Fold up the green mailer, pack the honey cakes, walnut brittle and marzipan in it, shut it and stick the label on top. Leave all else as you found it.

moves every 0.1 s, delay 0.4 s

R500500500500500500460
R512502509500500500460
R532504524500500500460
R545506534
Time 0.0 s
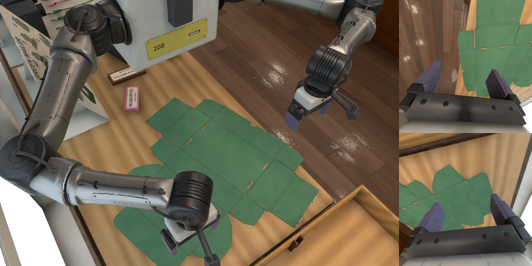C553 R497678314500600500417500444094e419641335 L573668389500600500417500444094e615633458

R548507536
R547507535500500500460e544503502
R547506535500500500460
R535503525500500500460
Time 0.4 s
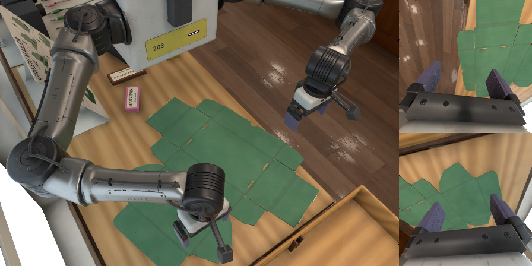C553 R506680321500600500417500444090e424642335 L572668389500600500417500444094e615633458

R516502512500500499460
R501501502500500499460
R497500499500500500460
hold
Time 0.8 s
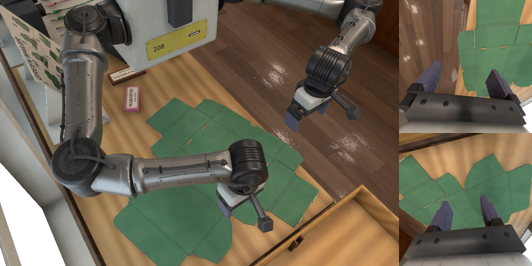C553 R527682336499600500417499444054e443644336 L573668389500600500417500444094e615633458

hold
hold
hold
Re500509502
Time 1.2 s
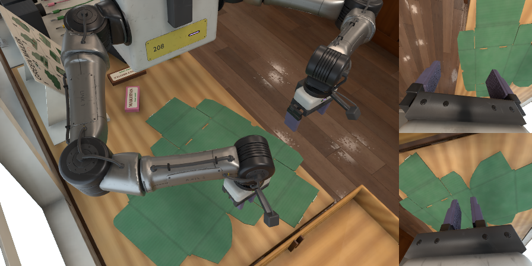C553 R528683337500600500417500444018e447644336 L572668389500600500417500444094e615633458

Re503521505
Re505527507
Re505528508
Re507529510
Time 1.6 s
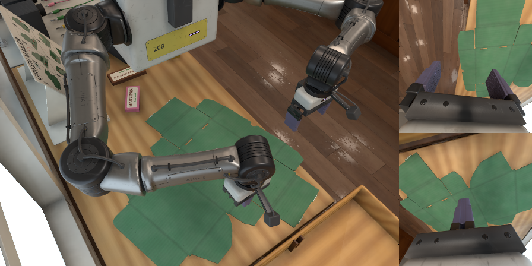C553 R528682337500600500417500444000e447644336 L573668389500600500417500444094e615633458

Re508527511
Re508524511
hold
hold
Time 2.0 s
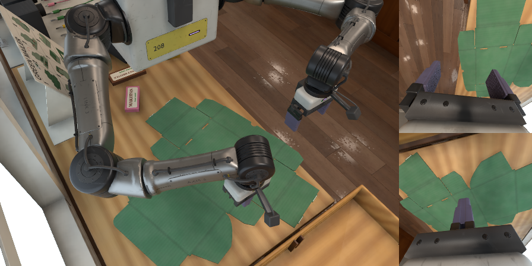C553 R528682337500600500417500444000e449655339 L573668389500600500417500444094e615633458

hold
hold
R501498500 L500498500
R500495500e501496501 L500495500e500495500
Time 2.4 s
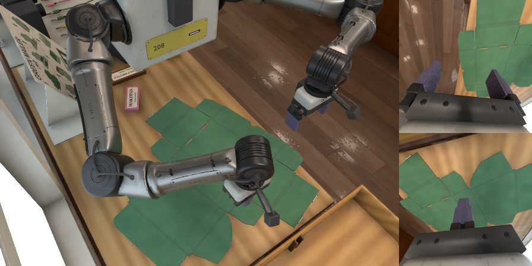C553 R528683337500600500417500444000e452664343 L573668390500600500417500444094e615633458

R500491500e500493501 L500491500e500491500
R500488500e500488500 L500488500e500488500
R500486500e500485500 L500486500e500485500
R500482500e500482500 L500482500e500481500
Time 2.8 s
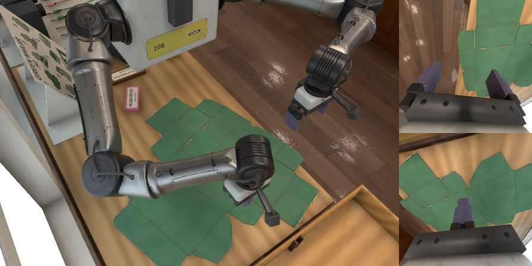C553 R528682337500600500417500444000e452664343 L573667389500600500417500444094e615632458

R500479500e500480500 L500479500e500480500
R500476500e501478500 L500476500e500479500
R500473500e501476499 L500474500e500476500
R500477499e500478499 L500477500e500478500
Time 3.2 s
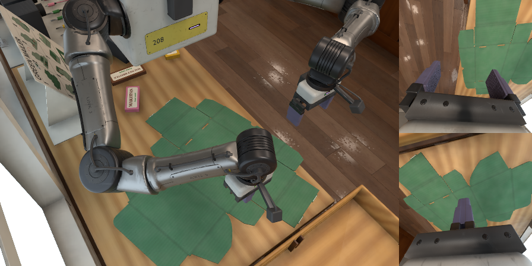C553 R528676337500600500417500444000e452659343 L573661389500600500417500444094e615627458

R500481499e500480500 L500480500e500481500
R500480500e500480500 L500480500e500480500
R500480501e500481500 L500481500e500480500
R500481500e500481500 L500481500e500481500
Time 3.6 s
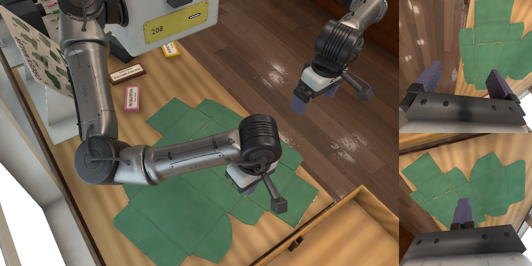C553 R528665337500600500417500444000e452649343 L573651389500600500417500444094e615618458

R500482500e500481500 L500481500e500481500
R500482500e500481500 L500481500e500481500
R500480500e500481500 L500480500e500481500
R500480500e500480500 L500480500e500480500
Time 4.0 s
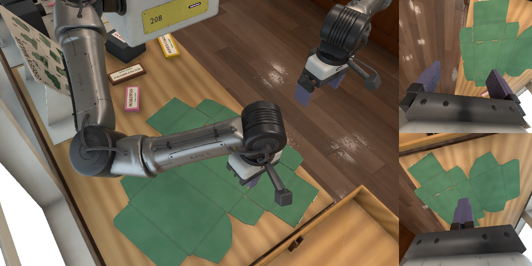C553 R528657337500600500417500444000e452641343 L573642389500600500417500444094e615609458

R500480500e500480500 L500481500e500480500
R500481500e500481500 L500481500e500481500
R500481500e500481500 L500481500e500481500
R500481500e500481500 L500481500e500481500
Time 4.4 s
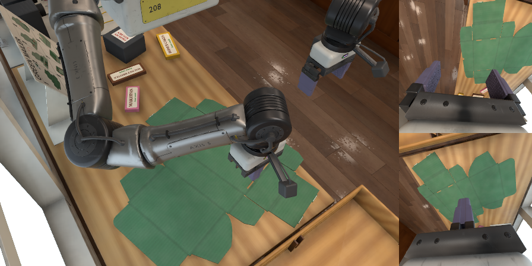C553 R528648337500600500417500444000e452632343 L573633390500600500417500444094e615601458

R500482500e500482500 L500482500e500481500
R500482500e500482500 L500482500e500482500
R500481500e500481500 L500481500e500482500
R500480500e500480500 L500480500e500481500
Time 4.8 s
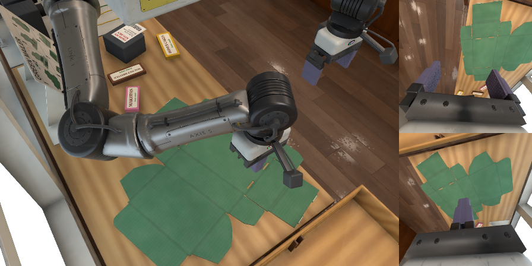C553 R528640337500600500417500444000e452624343 L573625390500600500417500444094e615592458

R500480500e500481500 L500480500e500480500
R500483500e500482500 L500482500e500481500
R500483500e500482500 L500483500e500482500
R500481500e500481500 L500481500e500482500
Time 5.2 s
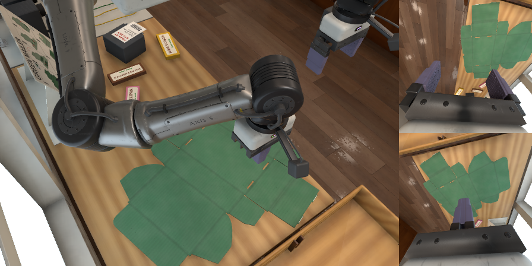C553 R528632337500600500417500444000e452615343 L573617389500600500417500444094e615584458

R500480500e500481500 L500481500e500481500
R500481500e500481500 L500481500e500481500
R500482500e500481500 L500481500e500481500
R500482500e500482500 L500482500e500481500
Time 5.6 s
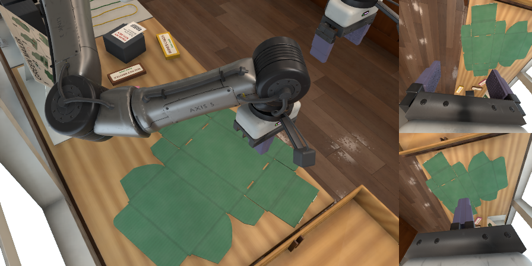C553 R528624337500600500417500444000e452607343 L573609390500600500417500444094e615576458

R500482500e500483500 L500483500e500482500
R500482500e500483500 L500482500e500483500
R500483500e500482500 L501482500e500483500
R500482500e500481500 L500482500e500482500
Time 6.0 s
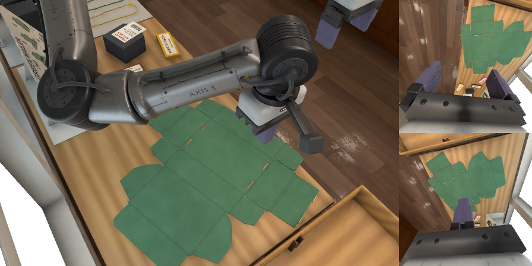C553 R528615337500600500417500444000e452599343 L573600389500600500417500444094e615567458

R500481500e500481500 L500481500e500481500
R500481500e500482500 L500481500e500481500
R500483500e500483501 L500483500e500483500
R500482500e500481501 L500482500e500481500
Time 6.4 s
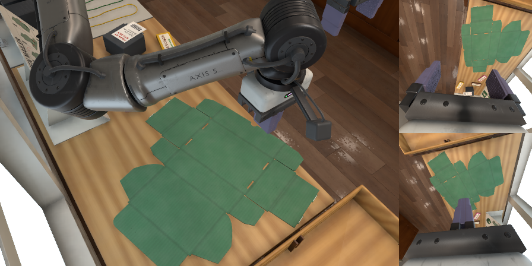C553 R528608337500600500417500444000e452591343 L573593389500600500417500444094e615560458

R500479500e500478500 L500479500e500478500
R500478500e500478500 L500478500e500478500
R500479500e499479500 L500480500e500479500
R500482500e499480500 L500482500e500480500
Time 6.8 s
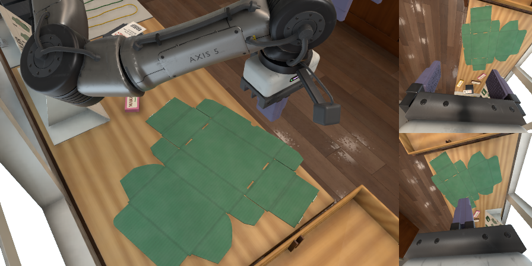C553 R528601337500600500417500444000e452583343 L573586389500600500417500444094e615552458

R500484500e499481500 L500484500e500482500
R500487500e499485501 L500487500e500486500
R500491500e500490500 L500491500e499490500
R500495500e500495500 L500494500
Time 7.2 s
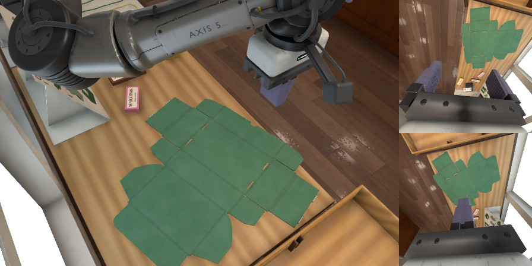C553 R528590337500600500417500444000e452574343 L573576389500600500417500444094e615542458

hold
R500498500
hold
R500499500
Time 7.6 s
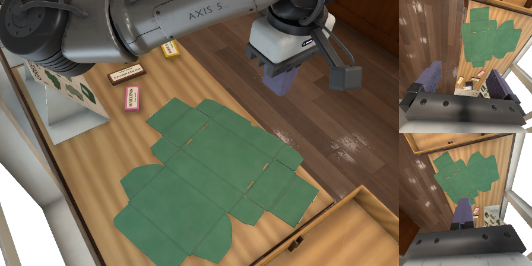C553 R528586337500600500417500444000e452567343 L573571389500600500417500444094e615536458

hold
R500503501 L499503502500500500460
R501518507e493498498 L497522512500500500460
R501535515e489496496 L494542523500500500460
R500542518e489497496 L492552528
R500543518501501500500e493506501 L492552528500501500460
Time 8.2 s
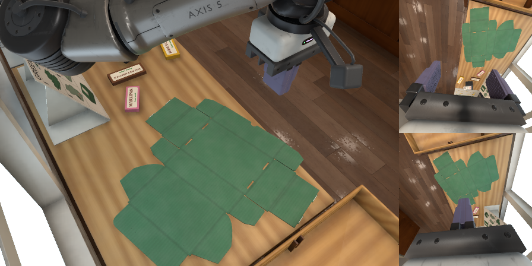C553 R528585337500600500417500444000e452567343 L573570389500600500417500444094e615535458

R500542517 L493551528500501500460
R501543518 L493551529500501500460
R501543518 L492551529500500500460
R501543518 L492551528500500500460
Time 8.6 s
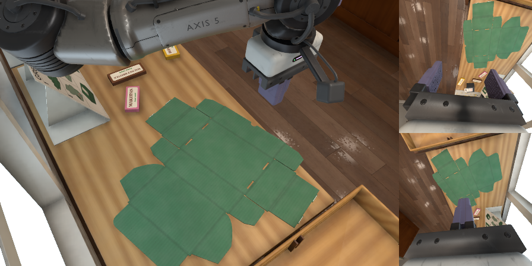C553 R529598342500600499417499444000e448566342 L571586398500600500417500444084e617543465

R501543518500501499500 L492551528500501500460
R501543517 L493551528500501500461
R500542518 L492551529e496520518
R499542519 L492550530
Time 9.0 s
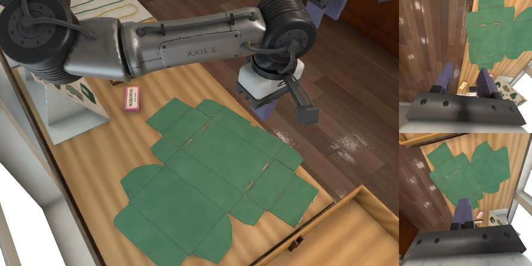C553 R529617350500600500417500445000e448575346 L567608410500600500416500445048e617554474

R498541521 L491548533
R497540523500501500500 L489546536
R495538525 L487542539
R492536527 L486539541
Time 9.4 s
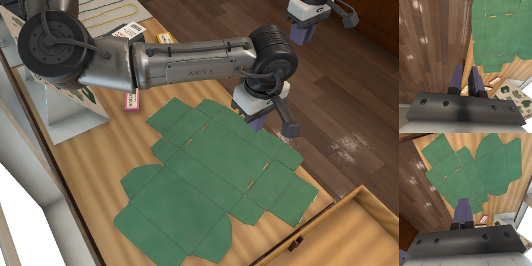C553 R529636357500600500416500445000e448584352 L564631422500600500416500446012e615565483

R490534530 L485535545e492513523
R489532532 L483531547e493511525
R487529533 L482526549500501500500e492511526
R485527534 L481523552e491509528
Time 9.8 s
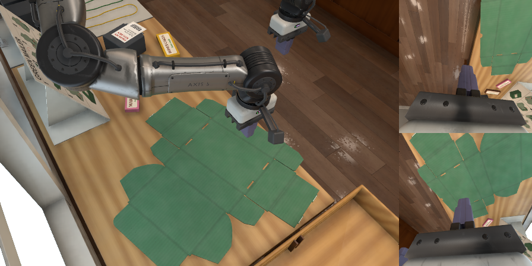C553 R528653367500600500416500446000e448593359 L559651438500600500416500446000e612574492

R483524536 L480520552e490508528
R482522537 L480519553e489508527
R481521538 L480519553e489508526
R481519537 L480519553e488507525
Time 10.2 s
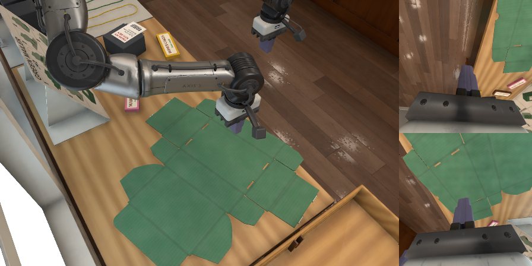C553 R523667381500600500416500446000e445601366 L552665458500600500416500446000e608580503

R481519538 L480518553e487508524
R481519538 L480518552e486508523
R481519538 L480519553e484509522
R483518535 L480519553e483509520
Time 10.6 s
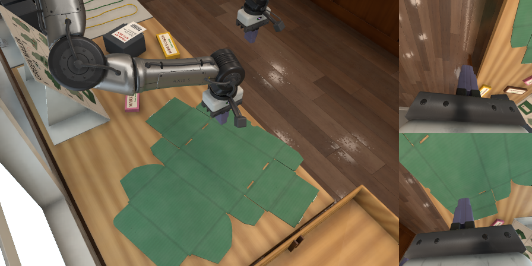C553 R516678397500600500416500446000e441608373 L544674481500600500415500447000e604583515

R489511522 L480519552e482510519
R496503507 L481517549e482509517
R500500499 L489510530e489506510
L496503509
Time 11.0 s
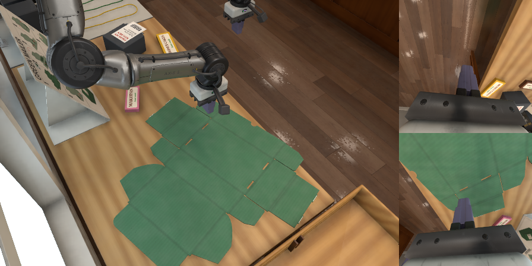C553 R508686413500600500416500446000e437614382 L535682505500600500415500447000e597587525

hold
hold
L500500500
hold
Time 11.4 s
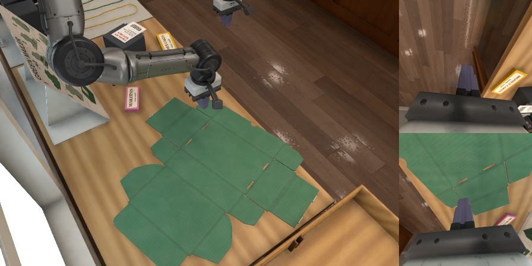C553 R505689419500600500416500446000e436615385 L528689523500600500415500447000e590591531

B501500498
B503500492
B506500484
B509500476
B512500468
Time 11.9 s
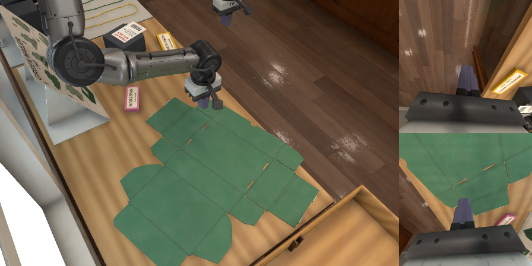C553 R505689419500600500416500446000e436615385 L528689524500600500415500447000e590591531

B515501459
B518502452
B521502445
B524503439
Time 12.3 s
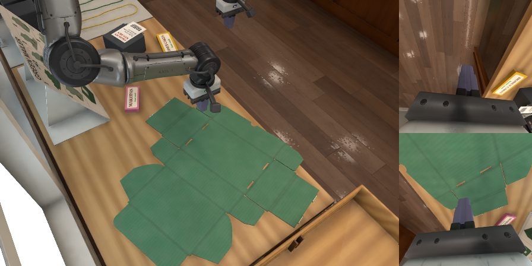C553 R504689416500600500413500450000e433615385 L532689520500600500413500450000e594591524

B527505434
B529507430
B530509425
B531511422
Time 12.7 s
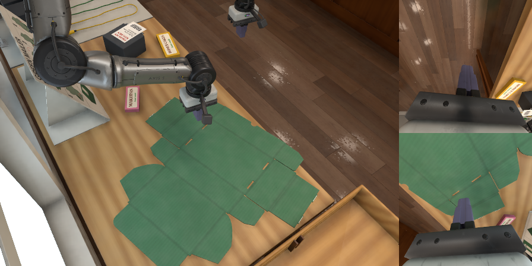C553 R501689406500600500407500463000e426615385 L543689505500600500407500463000e606591501

B532513420
B533515418
B532518417
B530520418
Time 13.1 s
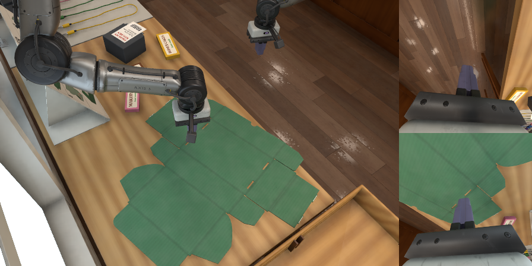C553 R496689392500600500401500483000e419615387 L558689480500600500401500484000e618591463

B528521419
B526522421
B523523424
B521523428
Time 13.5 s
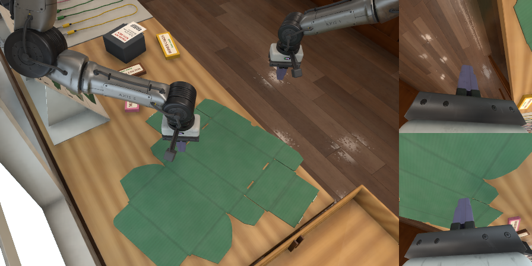C553 R490689380500600500400500505000e414615393 L570689452500600500400500505000e626591417

B518522433
B515521438
B513519444
B510517450
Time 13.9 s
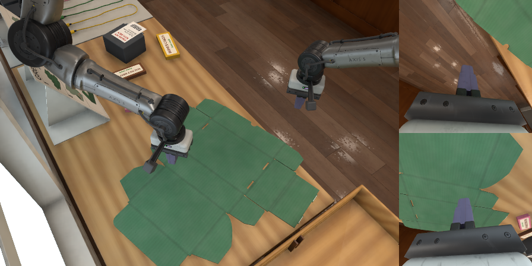C553 R485689370500600500404500529000e414615401 L579689421500600500404500529000e626591374

B507514457
B506512465
B505509473
B503506481
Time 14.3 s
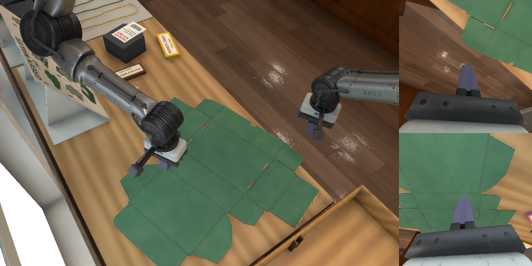C553 R481689364501600500413500549000e418615409 L584689393500600500413500549000e620591342

B501504490
hold
hold
hold
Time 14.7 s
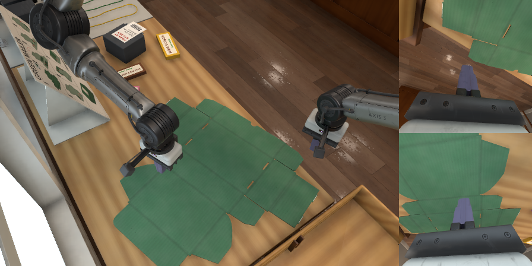C553 R479689363500600500418500558000e421615414 L584689381500600500419500558000e614591325

hold
hold
hold
R492500525500501500500 L494513498500503500500
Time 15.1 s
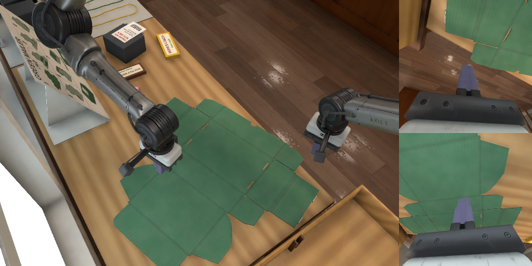C553 R478689362501600500420500560000e422615415 L585689378500600500420500560000e614591322

R485500551500502500500 L490526496500505500500
R480501565 L490535500
R482502561500502500500e477490546 L497535500e484519509
R484506559500502500500e480488543 L501522499e489512505
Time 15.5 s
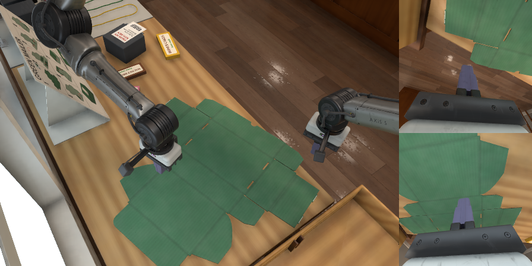C553 R478689363501600500420501560000e422615415 L585690378500600500420500561000e614591322

R484513555500502500500e487489540
R490532538e500498524
R495546519500501500500e512507506
R498532506
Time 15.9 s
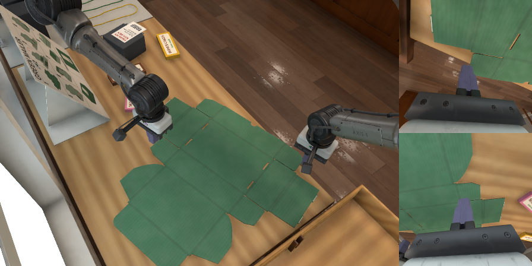C553 R471689390500600500422500562000e412613435 L582704377500600500423500564000e607599325

R500510502
hold
hold
R500500500
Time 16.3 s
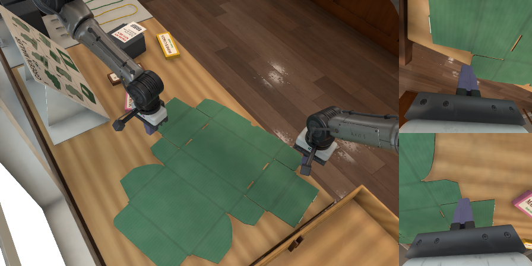C553 R466704404500600500423500564000e411612445 L582704377500600500423500564000e606600326

hold
R499508501 L500508501
R500522501500500501500 L501523501501501500500
R500526501 L501527501
R501518500 L500518501
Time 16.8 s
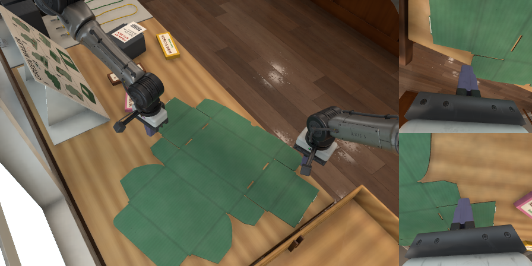C553 R467704404500600500423500564000e413612445 L582704377500600500423500564000e606600325

R500510500 L500509500
R500506500 L500506500
R500504500 L500504500
hold
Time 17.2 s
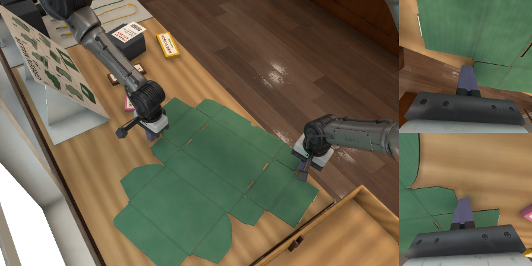C553 R466712404499600500423500564000e416615444 L582712377500600501423500564000e603603329

hold
R500500500 L499501500
R501499500 L498499500
R504499500 L496499500
R504499499 L495500500
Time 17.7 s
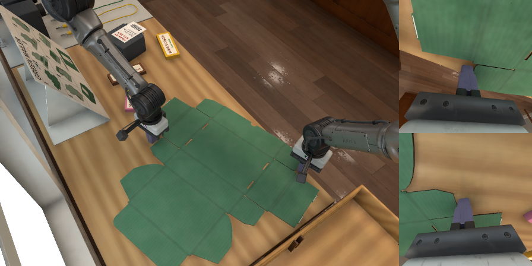C553 R466715404500600500423500564000e418615443 L582715377500600500423500564000e603605330

R500500496500498500500 L495500502500498500500e496502499
R494500491500496500500 L495500505500496500500e497503502
R488500482500493500500e492497483 L492500510500493500500e498504506
R484500476500491500500e490495477 L490500514500490500500e498506510
R481499470500489500500 L486500516500489500500
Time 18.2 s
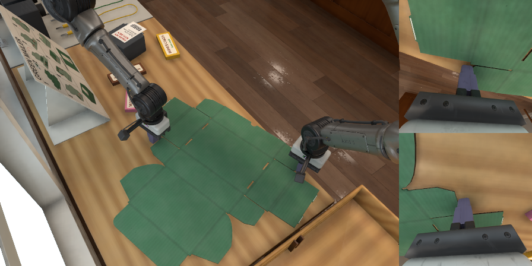C553 R468714404499600500423500564000e419616443 L581714377500600501423500564000e602605330

R481500469500488500500 L484500517500488500500
R483500469500488500500 L483500518500488500500
R484500469500488500500 L483500517500488500500
R486500471500489500500 L482500516500489501500
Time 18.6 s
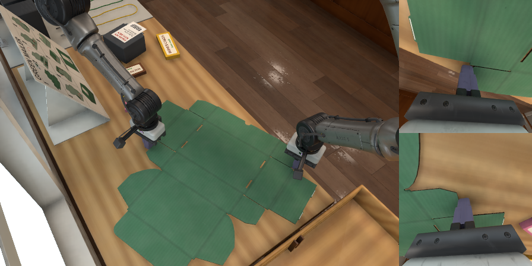C553 R464714399499600500418500558000e416615437 L578714381500600501419500558000e601607332

R488499475500490500500e496494476 L484499514500490500500e493507510
R492499482500492500500 L488499510500493500500
R494500487500495500500 L492500506500495500500
R496499493 L500499505
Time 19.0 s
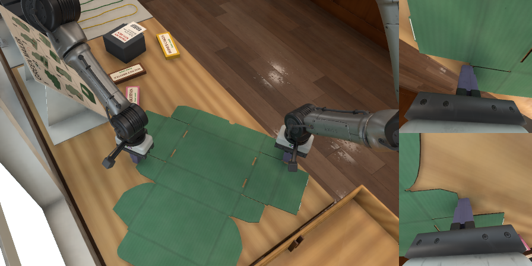C553 R455714384499600500408499540000e413613426 L571714389500600501409500540000e600610339

R495495495 L505495504
R497482497500498500500 L505482499
R506471500500495500540 L500471493
R527477501500483500540 L492477472e507486474
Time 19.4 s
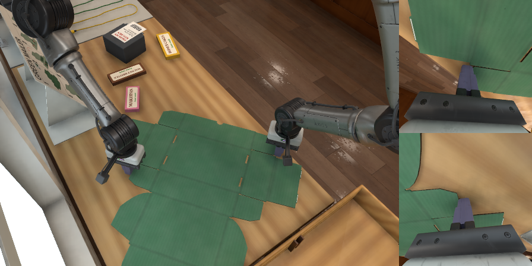C553 R451714375499600500404500529000e412611419 L565714393500600500404500530000e597613343

R549490502500470500540 L485489452e499486465
R561497501500464500540 L483497440e495486463
R562499502501463500540 L483500441e494486466
R561501503501462500540 L482501441e492486468
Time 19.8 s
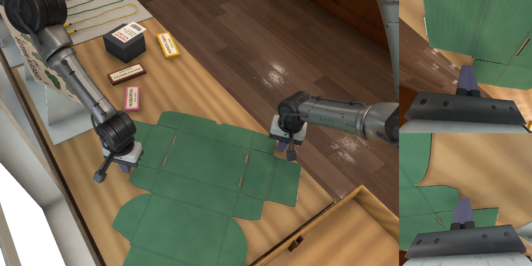C553 R451707374500600500403500525000e407608419 L566707393500600501404500529000e602609340

R557501502500465500540 L482500440e491486469
R535500502500479500540 L482500441e490486471
R511500501500493500540 L483501446e489487475
R498500500500499500540 L488501467e493492485
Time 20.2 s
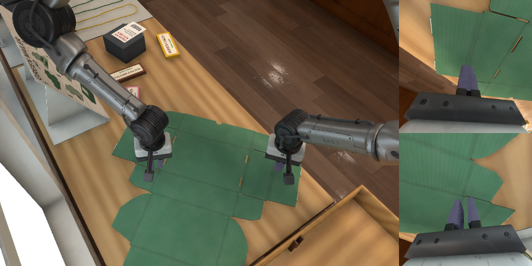C553 R474704375500600500403500476017e417611409 L559704371500600501404500529000e600604325

R499500501500500500540 L496500489e498497495
R501500502501501500533 Le500499500
L500500500
R500500499500500500500
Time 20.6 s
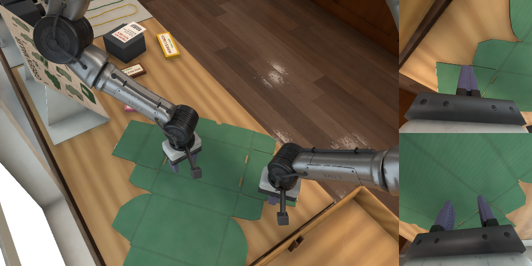C553 R490705376500600500416500445048e427613401 L553704348500600501404500529000e596598313

hold
R501502500 L500502501
R500514501 L500514500499500501500
R501526503500501499500 L499525500
